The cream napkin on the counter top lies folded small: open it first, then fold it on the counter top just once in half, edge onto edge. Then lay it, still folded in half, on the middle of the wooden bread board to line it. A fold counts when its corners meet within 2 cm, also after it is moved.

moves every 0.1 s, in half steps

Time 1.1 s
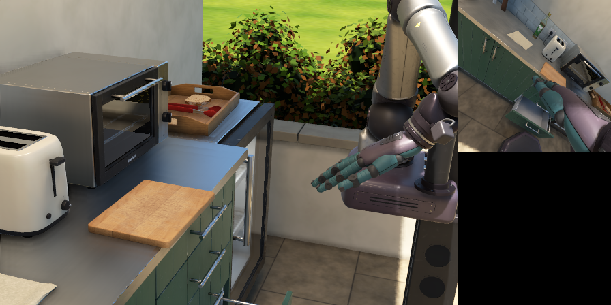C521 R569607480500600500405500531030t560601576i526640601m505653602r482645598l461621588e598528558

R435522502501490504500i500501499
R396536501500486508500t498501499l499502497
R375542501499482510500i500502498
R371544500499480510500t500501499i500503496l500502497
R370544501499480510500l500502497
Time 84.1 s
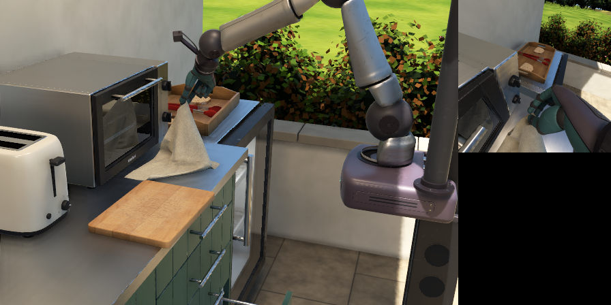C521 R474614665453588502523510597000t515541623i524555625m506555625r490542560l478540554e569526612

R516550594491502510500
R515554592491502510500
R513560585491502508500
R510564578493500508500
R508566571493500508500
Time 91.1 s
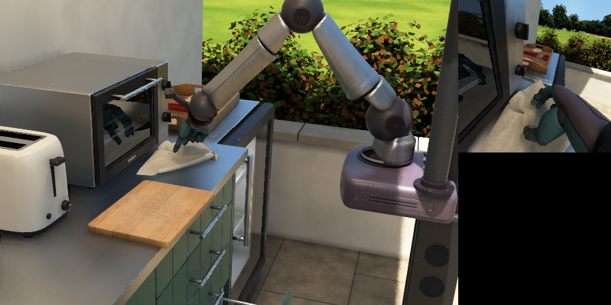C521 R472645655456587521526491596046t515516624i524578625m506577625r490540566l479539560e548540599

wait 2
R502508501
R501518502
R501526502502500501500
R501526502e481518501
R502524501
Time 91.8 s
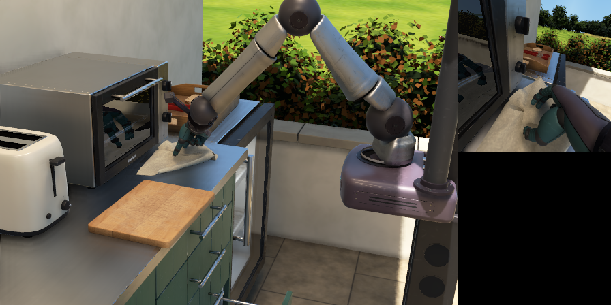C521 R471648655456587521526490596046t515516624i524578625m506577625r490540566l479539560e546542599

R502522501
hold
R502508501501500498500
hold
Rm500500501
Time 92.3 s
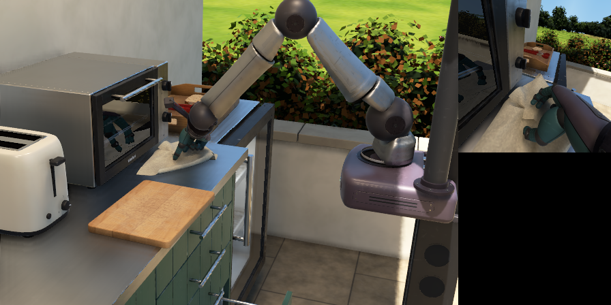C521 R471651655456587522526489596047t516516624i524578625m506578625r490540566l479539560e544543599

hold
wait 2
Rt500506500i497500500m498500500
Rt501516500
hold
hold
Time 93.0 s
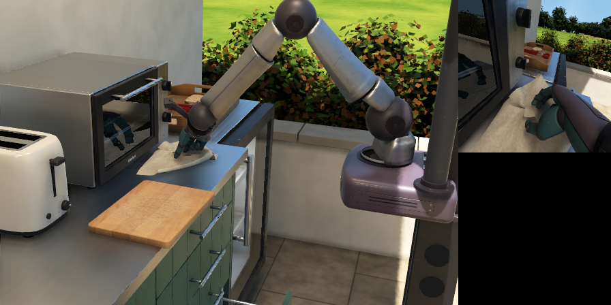C521 R471651655457587522526489596033t517530624i521578625m505578625r490540566l479539560e544544599

Rm499500500
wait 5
R503498503
R503494503
R505490506
R505488506
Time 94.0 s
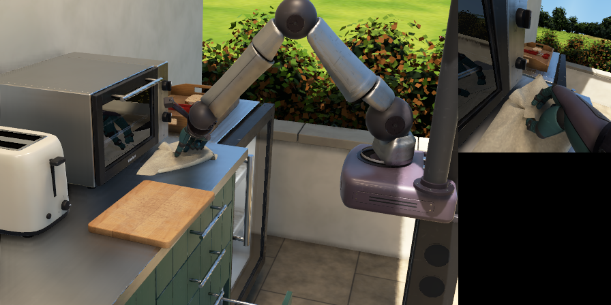C521 R471650655457587522526489596031t517532624i521578625m504578625r490540566l479539560e544543599

R505488510
R505488512
R506490514
R507490512
R505492510
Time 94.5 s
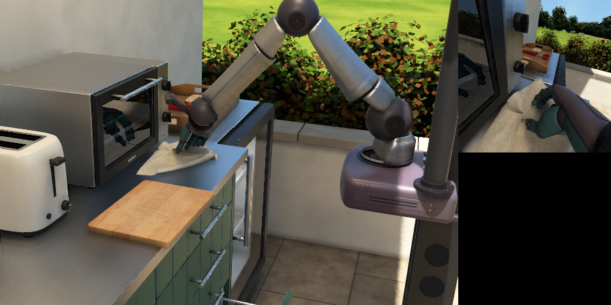C521 R472648657457587522526489596031t517532624i521578625m504578625r490540566l479539560e545542600

hold
hold
hold
R503496503t498502500i503496500m502495500
R505496506
R504494507i502496500m502495500
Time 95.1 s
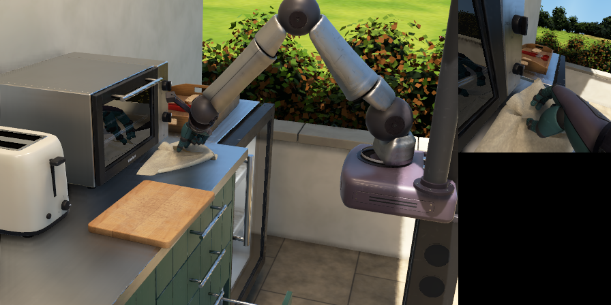C521 R472648658457587522526489596025t515533624i523575625m506573625r490540566l479539560e546542600

R506496508t500502500i501495500m501495500
R504496507t500502500i500495500m500495500
Rt500502500i500495500m500495500
Rt500502500i500495500m500495500
R502498501t500502500i500495500m500495500
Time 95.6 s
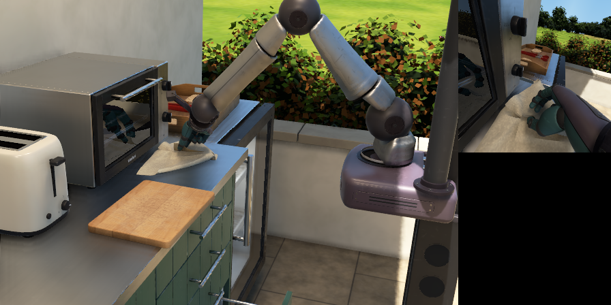C521 R473647659457587522526489596017t515536624i524568625m506567625r490540566l479539560e546541601

Rt500503500i500495500m500495500
Rt500503500i500495500m500495500
Rt500503500i500495500m500495500
Rt500503500i500495500m500495500
Rt500503500i500495500m500495500
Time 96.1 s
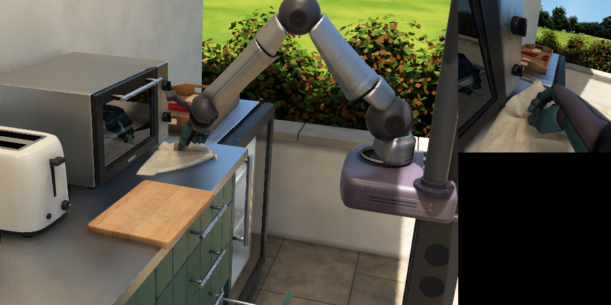C521 R473647659457587522526489596004t515540624i524560626m506559625r490540566l479539560e546541601

Rt500503500i500495500m500495500
Rt500504500i500494500m500495500
Rt500504500i500494500m500494500
Rt500504500i500494500m500494500
Rt500505500i500493499m500493499
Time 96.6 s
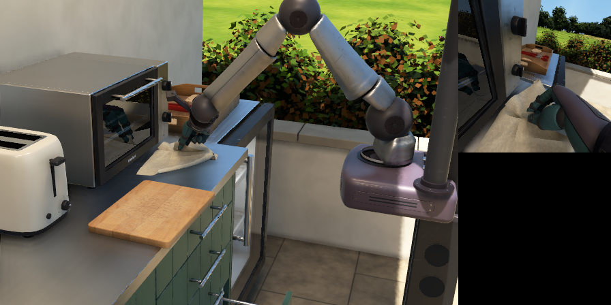C521 R473647659457587522526489596000t515541626i524554627m507553627r490540566l479539560e546541601

Rt500504499m500497498
Rt500508497i498494498m499495497r500500499l500500499
Rt500511497i498494498m499493497r500500497l500500497
Ri498494498
R504498501t501515496i498492497m499492497r500500497
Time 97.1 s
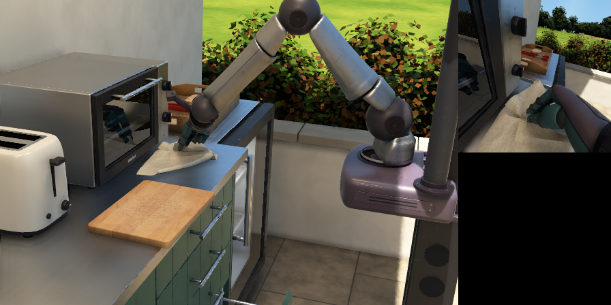C521 R473647659457587522526489596000t515540626i525552626m507551627r490540563l478539557e546541601

R511486505t501517495i497491497m499491496r500500497l501501498
R521470508l501501498
R530454513498502499500r500500497l501501498
R537448515496504499500r500500497l500501498
R546448522490510491500l500500498
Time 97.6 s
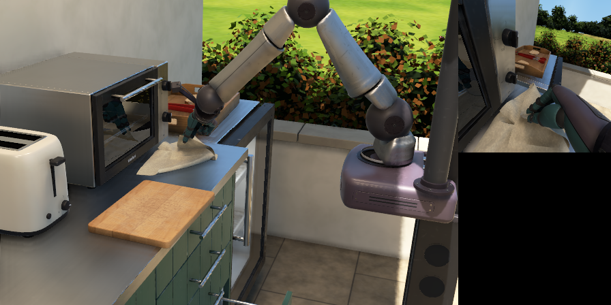C521 R477640661457588521527490596000t515541626i525552626m506550627r490540559l479541554e551537601

R555450525484516485500r500501497l500500498
R560450528477520479500l500501498
R563452527474522476500l500501498
R548464520478518481500r499501499
R530480511
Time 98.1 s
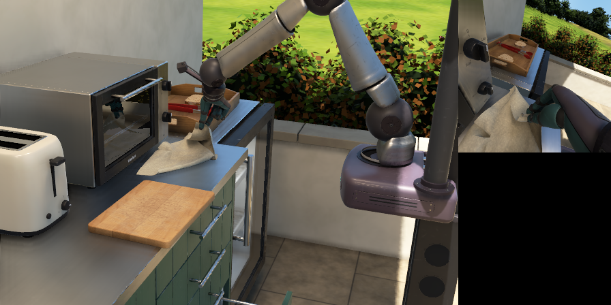C521 R489632666472595513539499592000t515541626i525552626m506550627r490542557l478541551e561530608

Rr499501499
Rr500501499
hold
hold
R520500510492514498500
R536504519485526495500
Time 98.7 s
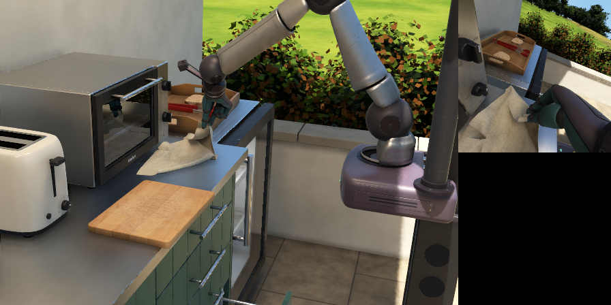C521 R491632666474596511543501590000t515541626i525552626m506550627r490543556l478541551e561530609

R550506527479538494500
R556508529477542493500
R558510530477542493500
R557514527476542495500e499508539
R559522528476544497500e500510542
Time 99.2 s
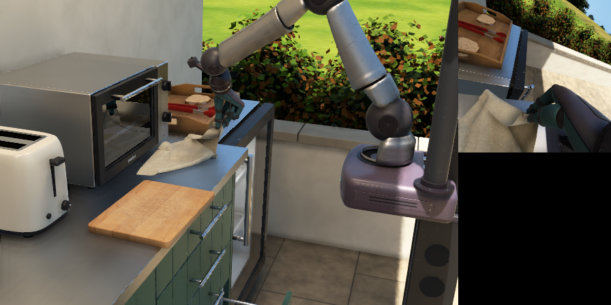C521 R502634671480598503567512573000t515541626i525552626m506550627r490543556l478541551e561531615

R557530527477544501500
R557536527476544503500
R555540527478544504500
R551544523479542506500
R546548520481540507500
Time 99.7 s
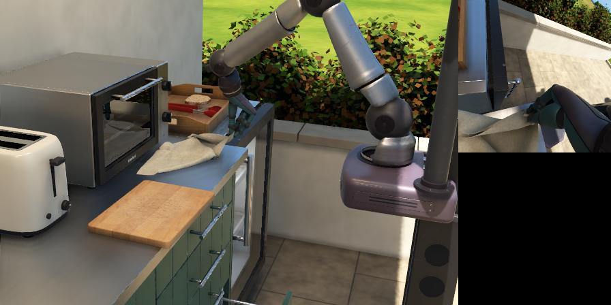C521 R512642676476597494585524547000t516541626i525552626m506550627r490543556l478541551e561533623

R541550518483538509500
R537550515485536510500
R526538510490526507500
R515520505494516505500
hold
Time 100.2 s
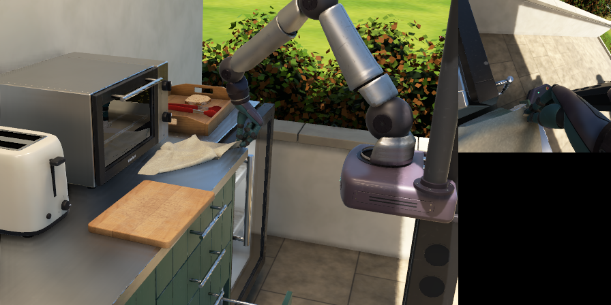C521 R517650678470595491591531527000t516541626i525552626m506550627r490543556l478541551e561536629

hold
hold
hold
hold
R501500498
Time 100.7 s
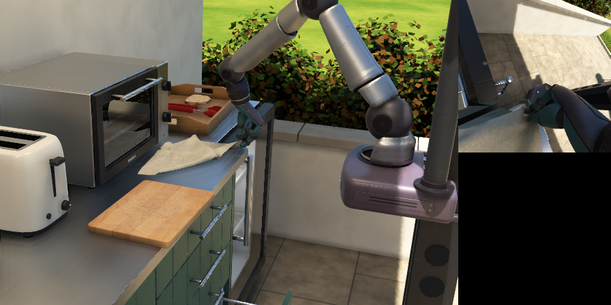C521 R517650678470595491591531526000t516541626i525552626m506550627r490543556l478541551e561536629

hold
hold
hold
hold
hold
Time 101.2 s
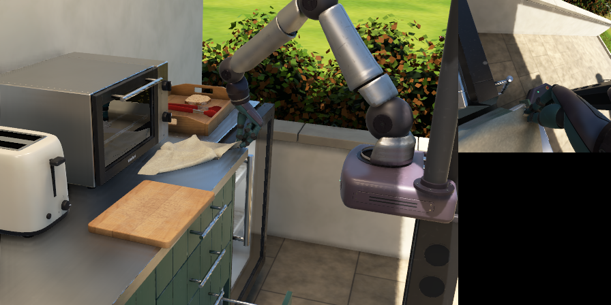C521 R517650678470595491591531527000t516541626i525552626m506550627r490543556l478541551e561536629

R502498501
R504496501t500511496i498495498m500497497r500500501l500500501
Rt500497499i500508501m500509499r500497503l501499503
R506494502t500488499i500516500m500516499r500498506l501498507
R508490502t499482499i500517499m500521500r500498508l500499504
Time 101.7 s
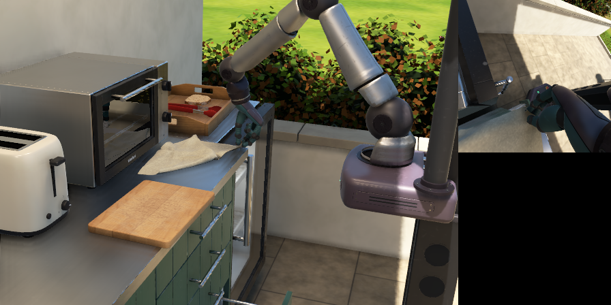C521 R517649678470595491591531527010t516536625i524561627m506560625r490540560l479540556e561536629

R512484503t499483499i499514500m500515500r500500507l500499502
R512480501t499490499i499507499m500507500l500500502
R512478501
R510484501t500499500i500500499
Rl500500502
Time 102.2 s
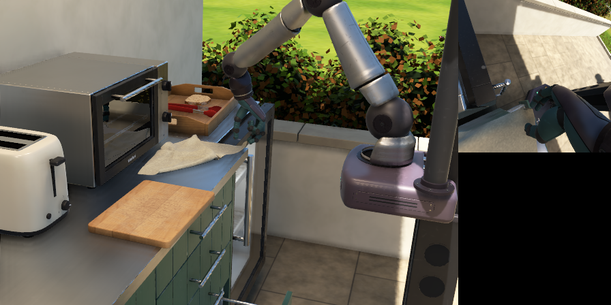C521 R519646679470595491591531526034t515522624i524571625m506571625r490540566l478540558e563534628

hold
R502498501
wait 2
R491480495502486494500
R480462490505472489500
R470448483507462483500
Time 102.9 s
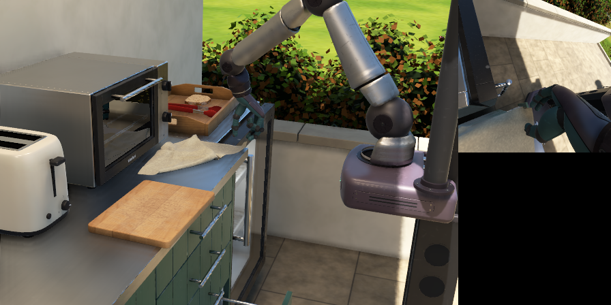C521 R518642678474596490590528535033t515522624i524571625m506571625r490540566l478539560e563533627

R463450479509460482500
R458458471512458487500
R454468466514458494500e500490473
R450478458516456501500
R447486455518458503500
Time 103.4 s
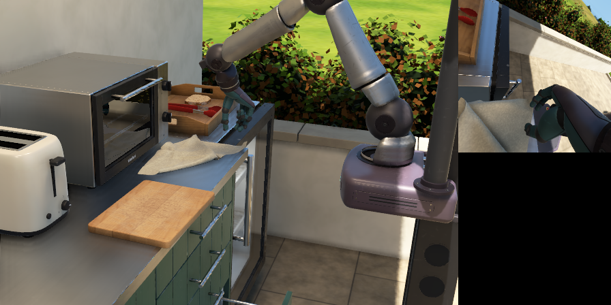C521 R510636673483598492579518559033t515522624i524571625m506571625r490540566l478539560e563532621

R445490455517458505500
R443492452517458505500
R444492450518456503500
R444490450518456503500
R443490452518456503500
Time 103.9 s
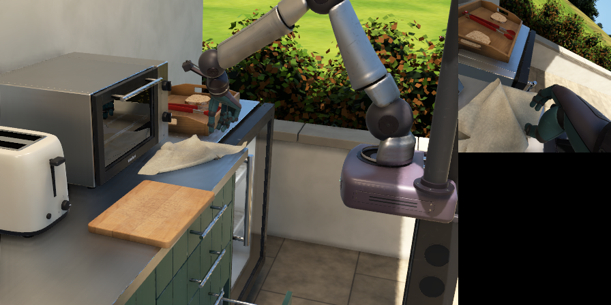C521 R498634664482598499557511582033t515522624i524571625m506571625r490540566l478539560e562530614

R447492455517460505500
R463494468512470503500
R480496482
hold
hold
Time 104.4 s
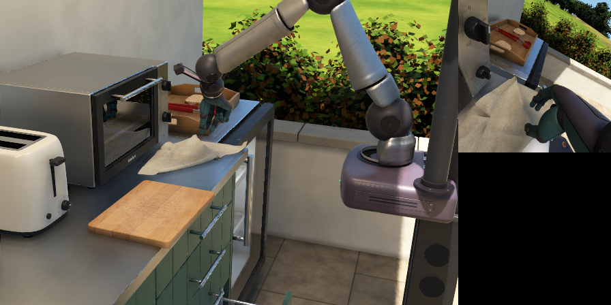C521 R490633658480598503540505592033t515522624i524571625m506571625r490540566l478539560e562530610

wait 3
R503498503
hold
hold
R503500503
R504500501
hold
hold
R481508488505486504500
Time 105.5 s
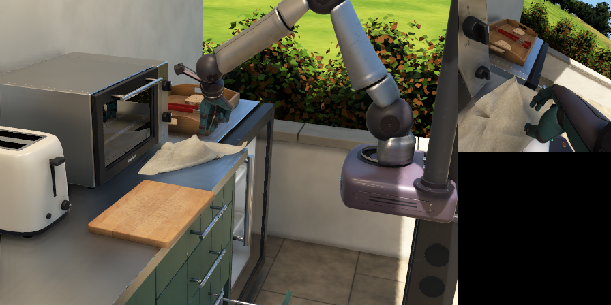C521 R491633658480598503540505592033t515522624i524571625m506571625r490540566l478539560e562530610

R459516477510472507500
R441524466514458508500
R436528462514454508500
R434528462514454508500
R436530462514456508500e471520485
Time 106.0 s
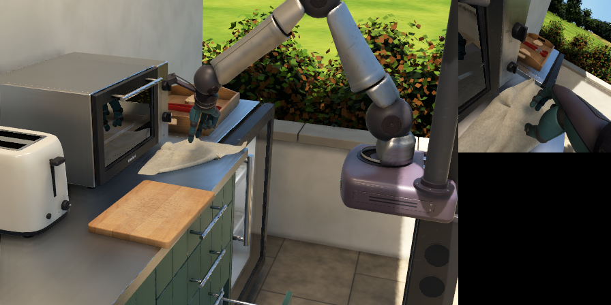C521 R480637652475597505516499599033t515522624i524571625m506571625r490540566l478539560e558532607

R441536468510466507500
R449542475507476506500
R467532486
R483518495
hold
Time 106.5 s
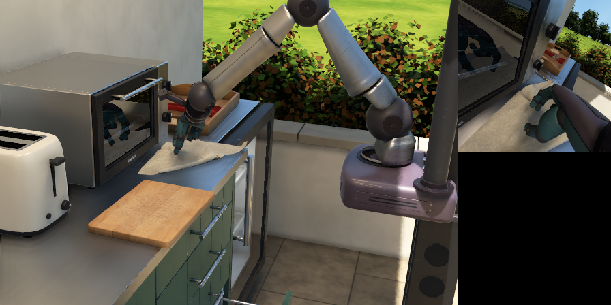C521 R470644648471595506499494600033t515522624i524571625m506571625r490540566l478539560e551537605

hold
hold
Rt500499500i500502501
Rt500492501i499510502m499491494
Rt500480502i496522502m499480479
Rt500472500i494526499m500474460
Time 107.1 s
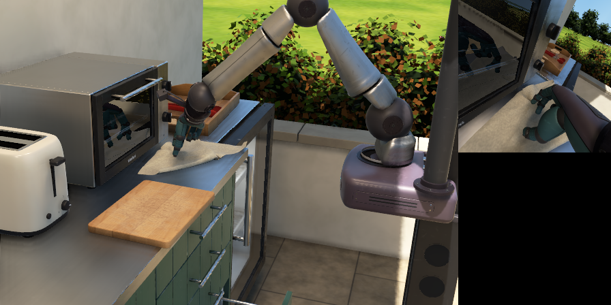C521 R470644648470595506499494600047t515510626i522587628m505556612r490540566l478539560e551537605

Rt500473498i493523497m500482461
Ri495514496
Rm501500487
Rm501500493
hold
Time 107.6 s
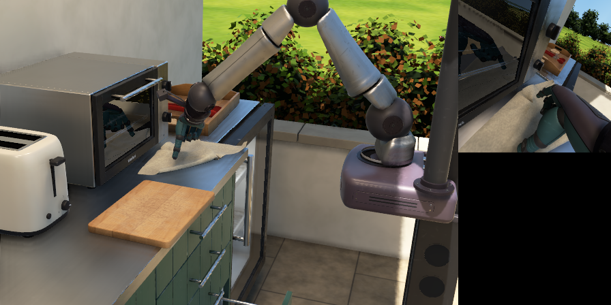C521 R470644648470595506499494600071t515489623i516605624m506544576r490540566l478539560e551537605

R504498501501494498500t500514502i499486502
R505498504501480496500t500518502i499482502
R507498506502466492500i500484501
R507498506503456490500t500512500i500489500
R508498507501452488500t500512500i500489500
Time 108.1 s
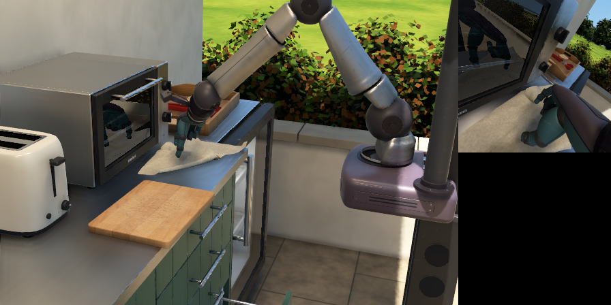C521 R470644648473596503485493599044t515506625i515586625m507544574r490540566l478539560e553536606

R508498507501450488500t500507500i500494500
R508496507501450488500t500501500i500499500
R508496507501450490500t500502500i500498500
R507498506501450490500
R507498506501450490500t500503500
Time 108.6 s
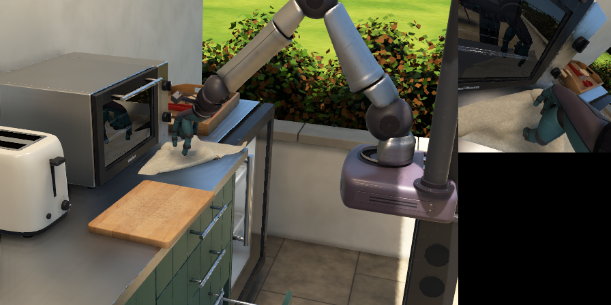C521 R472644649483598495448495585032t515514625i515579626m507544574r490540566l478539560e558533612

R505498506503450490500t501508499i501491499m500500499r500500499l501500499
R505500506503450490500t500501500i500499500r500500499l501500500
R503502505505450491500m499500500r500500501
R503504505507448492500r500500501
R501504504506448493500m500500501
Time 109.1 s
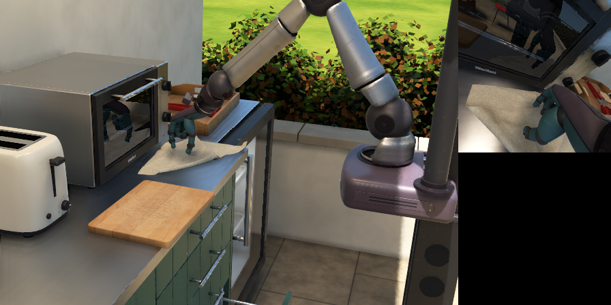C521 R472645650492599494421498562029t515516625i515577626m506543574r490540566l479539560e562533623

R501506502508448494500
R499508502507450496500
R499510502507450496500
R498510501507450496500
R497508503509450497500
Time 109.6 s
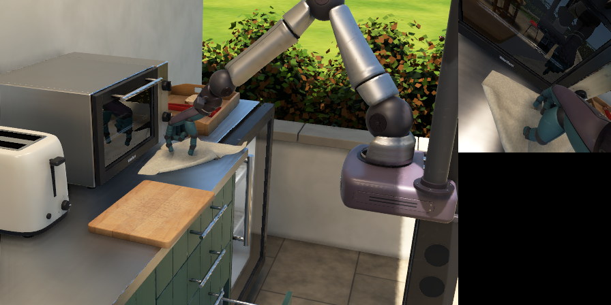C521 R472647650497600497406499534029t515516625i515577626m506543574r490540566l479539560e567538641

R497506503509454497500
R499504502507468498500e525542572
hold
R502498501500494500500
R502498499
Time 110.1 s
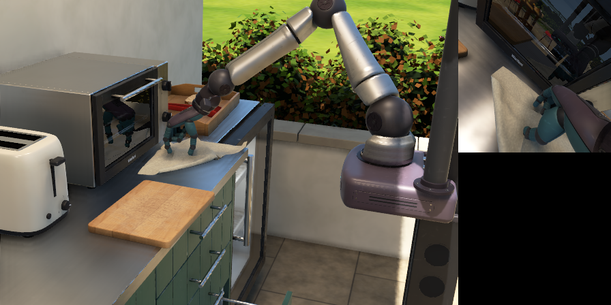C521 R472648651499600500401499513029t515516625i515577626m506543574r490540566l479539560e572545654

hold
hold
R501506498
R499516498
R496522499
R498522499
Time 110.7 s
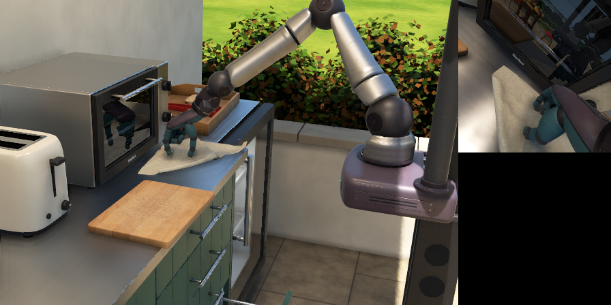C521 R471649650499600500401499514029t515516625i515577626m506543574r490540566l479539560e571546654

R501516498
R502508499500500500500
R502502499
hold
Rt501500500
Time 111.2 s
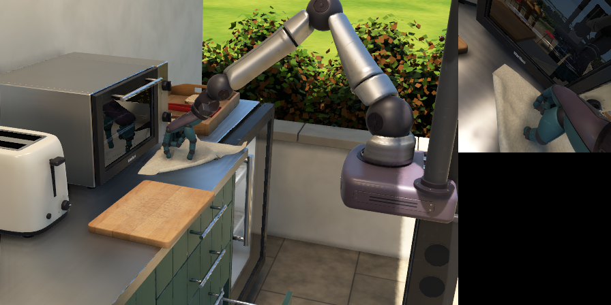C521 R471652650500600500401500513029t514516625i515577626m506543574r490540566l479539560e569546654

R502502501
Ri504490500
Ri504494501
Ri504494501
Ri504494501
hold
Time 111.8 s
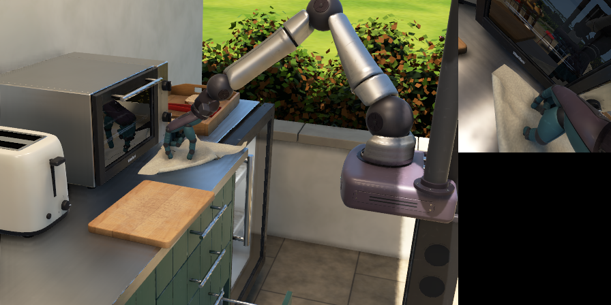C521 R471651651499600500401499514026t515516625i520570627m506543574r490540566l479539560e569546654

Ri503494501
Ri502492499
Ri500490498
Ri499494498
hold
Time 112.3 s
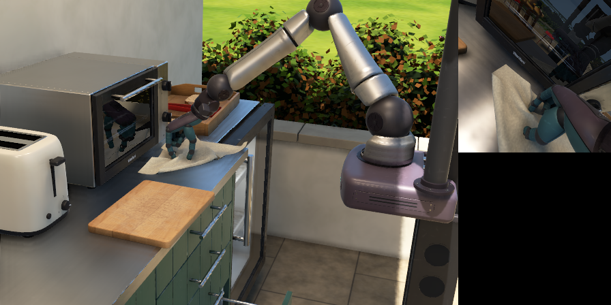C521 R471651650499600500401499513020t515516624i522558626m506543574r490540566l479539560e569546654

Ri499501500
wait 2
R506498500
R509494498500500500500
R511490499
R513484498
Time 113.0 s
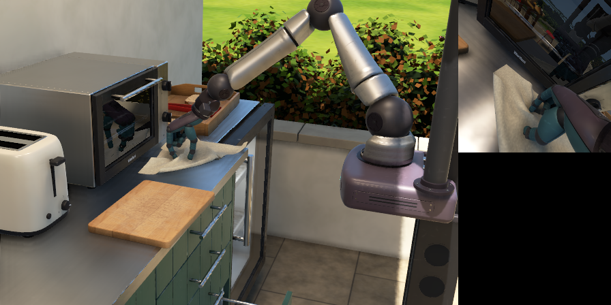C521 R472651650500600500401500513020t515516624i521559626m506543574r490540566l479539560e570546654

R515480498
R515480498
R511484499
hold
R504496499
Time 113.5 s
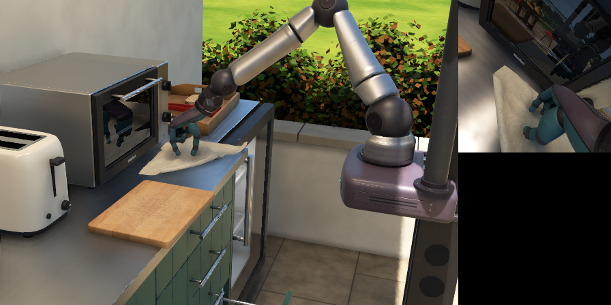C521 R474648650500600500401500513020t515516624i521559625m506543574r490540566l479539560e573544653

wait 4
R501498498
hold
hold
R498502501500502500500t500501500i495517500
R493504504500504500500
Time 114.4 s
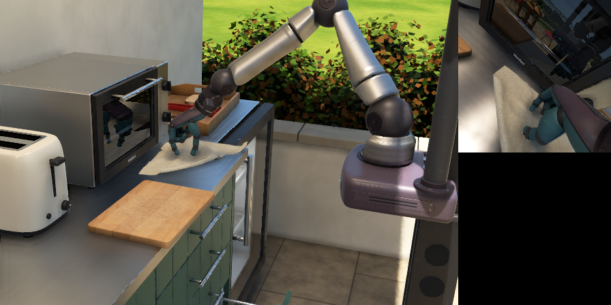C521 R474648650500600500401500514024t515517624i519567626m506543574r490540566l479539560e573544653

R488506507499506502500
R487504509i497505500
R491502508
Ri499500500
R500500500
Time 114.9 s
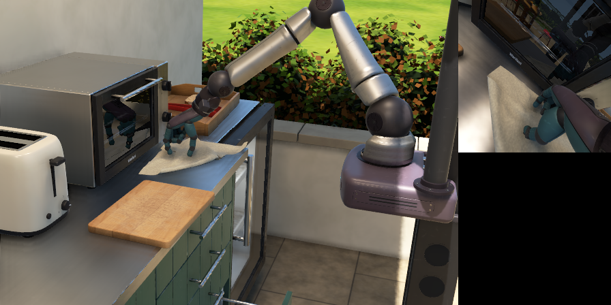C521 R471649651499600500401499516028t515517624i515576626m506543574r490540566l479539560e571545653

hold
hold
hold
hold
R499504504
R494510507
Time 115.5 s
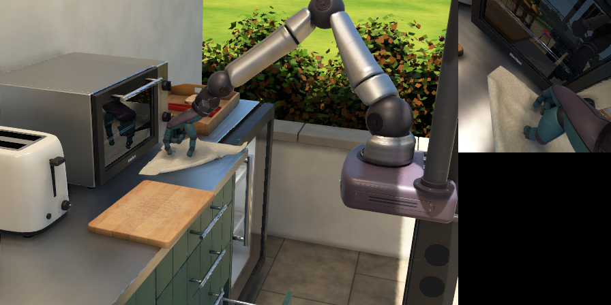C521 R471649651499600500401499516027t515517624i515576626m506543574r490540566l479539560e570545653

R494514507
R497514503
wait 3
R502502501
hold
hold
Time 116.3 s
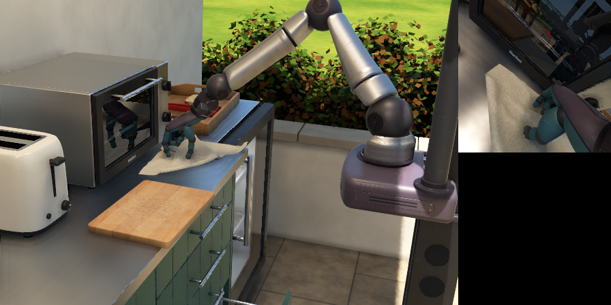C521 R470651652499600500401499516027t515517624i515576626m506543574r490540566l479539560e569546653

Rt501513500i504492500
Ri504494501
Ri504493501
Ri503493500
Ri502491499
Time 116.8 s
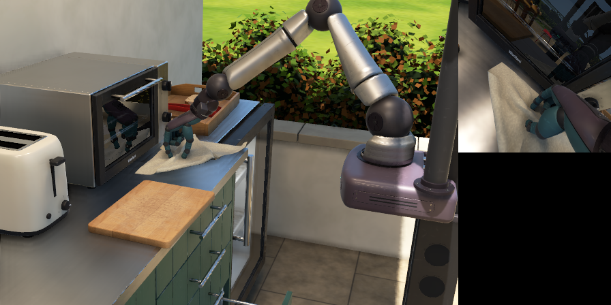C521 R470651652499600500401499516011t516529625i520567626m506543574r490540566l479539560e569546653

Ri502491499
Ri501493499
Ri500497500
hold
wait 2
Ri500493498
